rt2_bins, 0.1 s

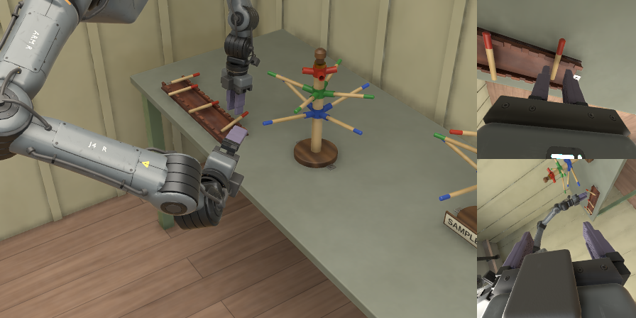R 309 -308 411, 11 98 -18, -33 -14 -93, 94. L 201 392 75, -7 -8 -99, 74 -67 0, 27. Base. Camera 494 -1316 1156, -13 79 -59, 99 14 -3

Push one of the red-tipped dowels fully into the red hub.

0 128 128 128 128 128 128 0 128 128 127 128 128 128 183 128 128 128
